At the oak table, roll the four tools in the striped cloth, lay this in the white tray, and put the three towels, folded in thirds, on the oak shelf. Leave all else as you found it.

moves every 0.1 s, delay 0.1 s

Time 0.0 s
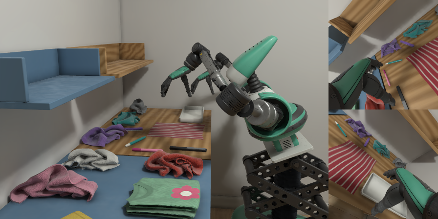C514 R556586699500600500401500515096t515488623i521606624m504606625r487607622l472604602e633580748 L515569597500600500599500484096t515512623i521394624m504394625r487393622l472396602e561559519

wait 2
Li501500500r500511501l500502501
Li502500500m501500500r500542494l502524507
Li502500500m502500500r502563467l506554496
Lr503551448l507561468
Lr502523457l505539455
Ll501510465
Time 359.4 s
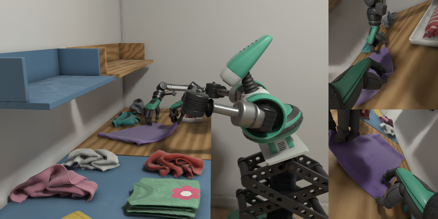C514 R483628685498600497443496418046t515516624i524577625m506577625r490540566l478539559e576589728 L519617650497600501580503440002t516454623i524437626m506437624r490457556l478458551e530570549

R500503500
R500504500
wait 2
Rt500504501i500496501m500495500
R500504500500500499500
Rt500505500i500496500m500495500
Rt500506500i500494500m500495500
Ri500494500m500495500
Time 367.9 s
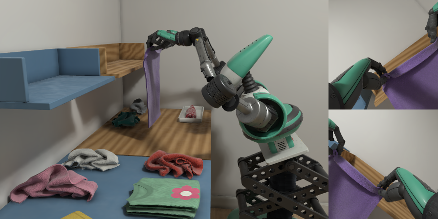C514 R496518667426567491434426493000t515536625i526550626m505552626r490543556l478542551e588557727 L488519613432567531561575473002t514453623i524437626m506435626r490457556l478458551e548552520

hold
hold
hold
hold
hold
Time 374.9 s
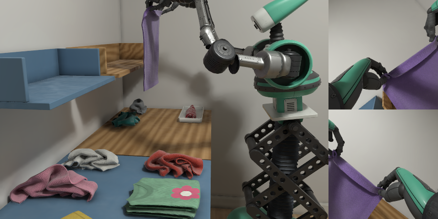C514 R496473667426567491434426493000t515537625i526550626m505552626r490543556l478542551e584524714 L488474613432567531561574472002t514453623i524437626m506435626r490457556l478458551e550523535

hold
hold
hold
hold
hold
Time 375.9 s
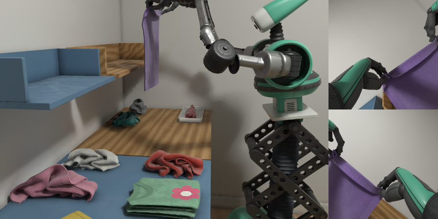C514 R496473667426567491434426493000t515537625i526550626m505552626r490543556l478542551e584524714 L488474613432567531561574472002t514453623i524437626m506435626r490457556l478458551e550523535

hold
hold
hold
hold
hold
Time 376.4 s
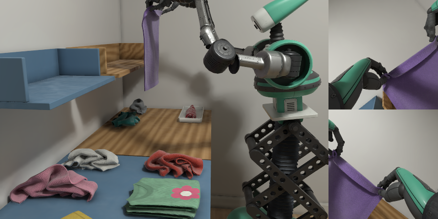C514 R496473667426567491434425493000t515537625i526550626m505552626r490543556l478542551e584524714 L488474613432567531561575472002t514453623i524437626m506435626r490457556l478458551e550523535

hold
hold
L499500498
hold
B502499500
B507496500
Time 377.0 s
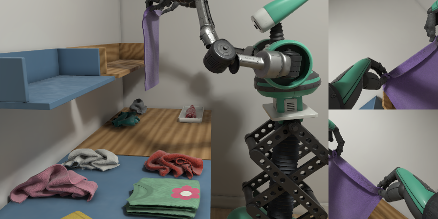C514 R496473667426567491434425493000t515537625i526550626m505552626r490543556l478542551e584524714 L488474613432567531561575472002t514453623i524437626m506435626r490457556l478458551e550523535

B515492500
B523487499
B529484499
B532482499
B532482500
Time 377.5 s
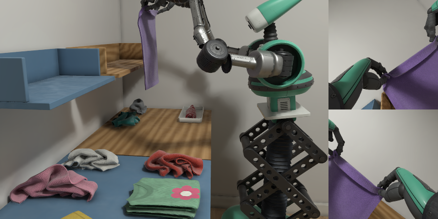C514 R489473673426567492434425493000t515537625i526550626m505552626r490543556l478542551e576524721 L480473619432567531561575472002t514453623i524437626m506435626r490457556l478458551e542523542

B529484500
B523487500
B516491499
hold
hold
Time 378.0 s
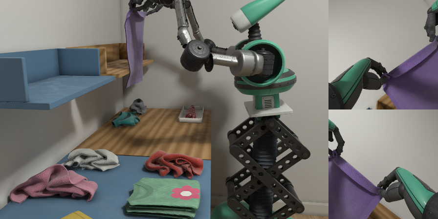C514 R475474683426567491433426493000t515536625i526550626m505552626r490543556l478542551e564524730 L467474630432567531561574472002t514453623i524437626m506435626r490457556l478458551e530523551

hold
hold
hold
hold
hold
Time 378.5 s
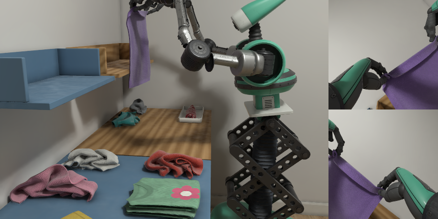C514 R476473683426567492434425493000t515537625i526550626m505552626r490543556l478542551e564524731 L468473629432566531560575472002t514453623i524437626m506435626r490457556l478458551e529523551

hold
hold
hold
hold
R500500500500500500500 L500500500500500500500
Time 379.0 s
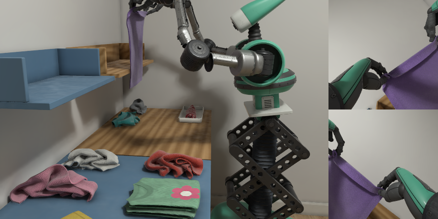C514 R476473683426567492434425493000t515537625i526550626m505552626r490543556l478542551e564524731 L467474629432567531561575472002t514453623i524437626m506435626r490457556l478458551e529523552

L500500500
hold
hold
hold
hold
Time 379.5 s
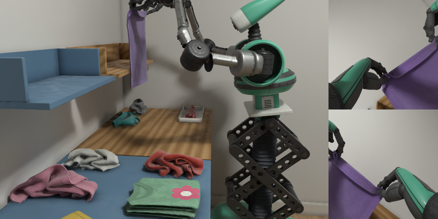C514 R476473682426566491434425493000t515536625i526550626m505552626r490543556l478542551e564524730 L467473629432567531560575472002t514453623i524437626m506435626r490457556l478458551e529523552

hold
hold
hold
hold
hold
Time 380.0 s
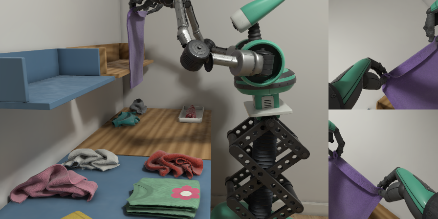C514 R476473683426566491434425493000t515536625i526550626m505552626r490543556l478542551e564524730 L467473630432567531560575472002t514453623i524437626m506435626r490457556l478458551e529523552

hold
hold
hold
hold
hold
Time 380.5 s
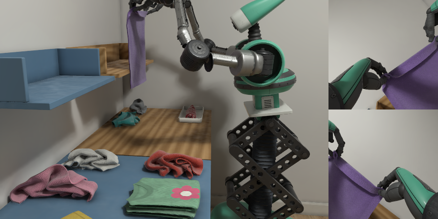C514 R476473683426566491434425493000t515536625i526550626m505552626r490543556l478542551e564524730 L467473630432567531560575472002t514453623i524437626m506435626r490457556l478458551e529523552

hold
hold
hold
hold
hold
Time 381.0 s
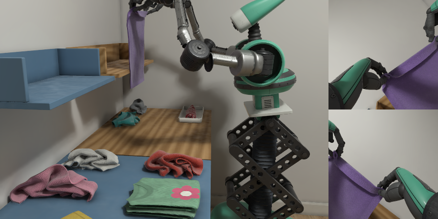C514 R476473683426566491434425493000t515536625i526550626m505552626r490543556l478542551e564524730 L467473630432567531560575472002t514453623i524437626m506435626r490457556l478458551e529523552

hold
hold
hold
hold
hold
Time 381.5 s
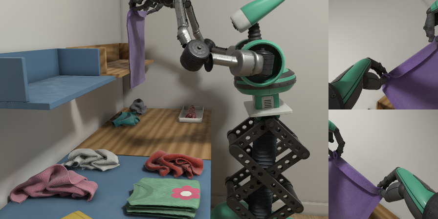C514 R476473683426566491434425493000t515536625i526550626m505552626r490543556l478542551e564524730 L467473630432567531560575472002t514453623i524437626m506435626r490457556l478458551e529523552

hold
R499501502
R496501503 L496500500
R491501503 L491501501
R484502504 L484501502500499500500
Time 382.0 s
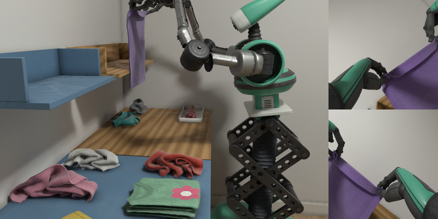C514 R475473683426566491434425493000t515536625i526550626m505552626r490543556l478542551e563524730 L467473630432567531560575472002t514453623i524437626m506435626r490457556l478458551e529523552

R477503504 L478502502
R473503505 L474502503
R473503505 L473503503500499499500
R473504505501500499500 L473504503
R473507505 L474506503499499499500
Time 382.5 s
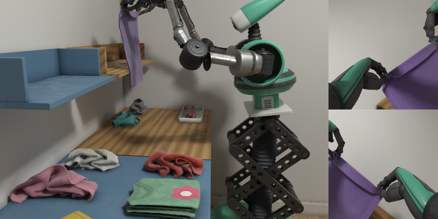C514 R464474684426567491434425493000t515536625i526550626m505552626r490543556l478542551e560523726 L456474631433567531561574472002t514453623i524437626m506435626r490457556l478458551e528522556

R473509506501500498500 L474508504499499499500
R474510506 L474509503499499499500
R474511505500500498500 L474511503499499499500
R475513505500500497500 L475512503499499498500
R476515505501500497500 L476515503499499497500
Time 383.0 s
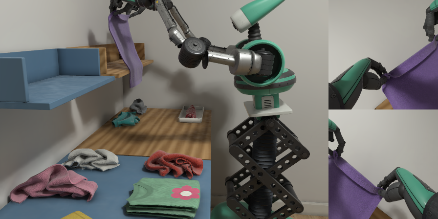C514 R451477686428569492432427493000t515536625i525550626m505552626r490543556l478542551e555522720 L443478633434569529563572472002t514453623i524437626m506435626r490457556l478458551e527521563

R478517505501500497500 L478517503499499497500
R479519505501500496500 L479518502499500497500
R479520505501500496500 L479519502498500497500
R480521504501500496500 L481520502498499497500
R483523504501500496500 L483522502498499496500
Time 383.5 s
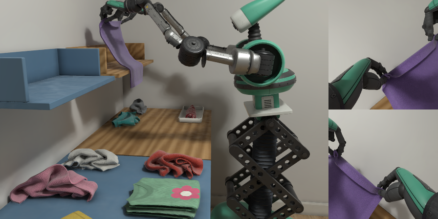C514 R439486688432573492427432492000t515536625i526550626m505552626r490543556l478542551e552521713 L431486635438573528567568470002t514453623i524437626m506435626r490457556l478458551e527520570

R485524504501500495500 L485523502499499496500
R486526504501500495500 L487524502499500496500
R488527503501500495500 L488526501498500496500
R490528503501500495500e499503498 L490527500498500496500
R493527503501500496500 L493527500498499496500
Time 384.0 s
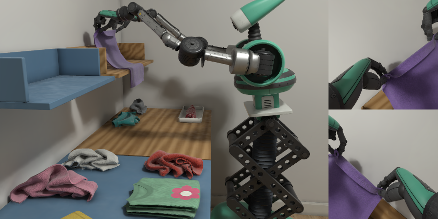C514 R432496689437578493423437492000t515536625i525550626m505552626r490543556l478542551e550521708 L424496636443578526571563468002t514453623i524437626m506435626r490457556l478458551e527521575

R495525503501500496500 L495525500498499497500
R497521503 L497520500498499497500e500504498
R498515502500500498500 L498514500
L499506499
R500504502501500499500
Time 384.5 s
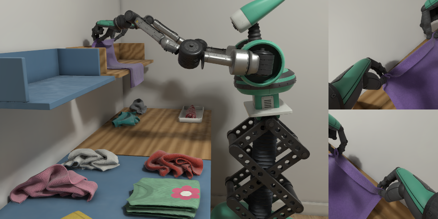C514 R429508690442581493419442491000t515536625i525550626m505552626r490543556l478542551e549524709 L421509637447582523575558467002t514453623i524437625m506436626r490457556l478458551e527523575

R501502502
hold
hold
hold
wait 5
R503506501500500497500 L502507498499500498500
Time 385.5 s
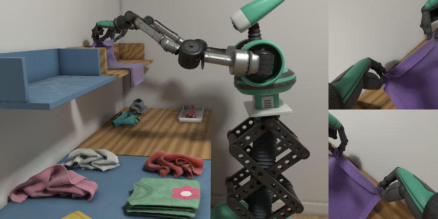C514 R429509689442581494419442491000t515536625i525550626m505552626r490543556l478542551e549524709 L421509637447582523575557467002t514453623i524437625m506436626r490457556l478458551e527523575

R506512500501500495500 L506512498498500496500
R510519500501500492500m499481489 L509518498497499493500
R513522500501499490500 L512521498496499491500
R515523499502499489500 L515522499496500490500
R517522498502500488500 L517522498496500489500
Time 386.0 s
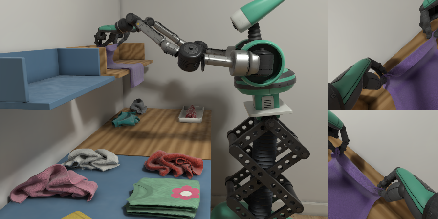C514 R434516689452587494413452491000t515536625i525550626m506552626r490543556l478542551e550527711 L426517636456588519580548465002t514454623i524437625m506436626r490457556l478458551e526526573

R519521498502500487500 L519520497495499489500
R520521498502499487500 L520519497495499488500
R521520498502499488500 L521518497495500489500
R521519499501500488500 L521518497495500489500
R521517499501500488500 L521517496495500489500
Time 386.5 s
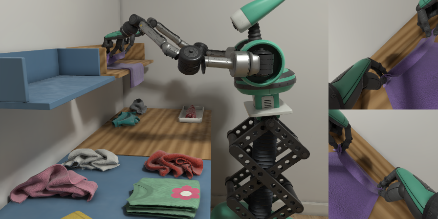C514 R443525687468595497406468490000t515536625i525550626m506552626r490543556l478542551e551529714 L435525635471595513587532462002t514454623i524438625m506436625r490457556l478458551e526529570

R520517498502499488500 L520516497496500490500
R515517499502499491500 L514516497496500492500
R508516500501499493500t505538481 L507515498497499494500
R500514502500500495500 L500513500498499496500
R495511503 L495512500
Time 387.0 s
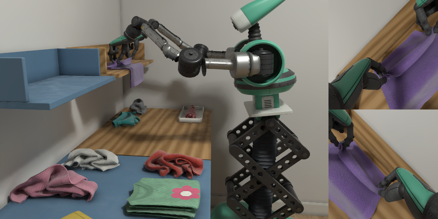C514 R452534686484599498402484489000t515536625i525550626m506552626r490543556l478542551e552531715 L444534633486599506590516460002t514454623i524438625m506436625r490457556l478458551e526531569

R492510503 L491510500499500498500
R491509503 L490509500
R491508503501499499500 L491508501
R493507503 L493507501
hold
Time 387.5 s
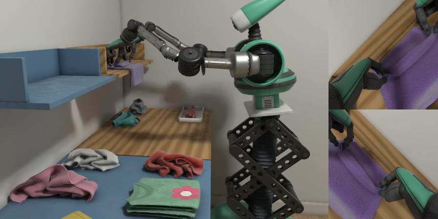C514 R448538687486599498402486489000t515536625i525550626m506552626r490543556l478542551e550531712 L440537634488599506591514460002t514454623i524438625m506436625r490457556l478458551e526531572

L497505499
hold
hold
hold
hold
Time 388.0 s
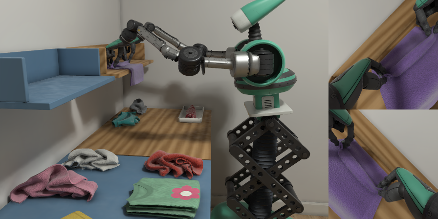C514 R447538686486599498402486489000t515536625i525550626m506552626r490543556l478542551e550531712 L439537634487599506591514460002t514454623i524438625m506436625r490457556l478458551e526530573

hold
hold
hold
hold
hold
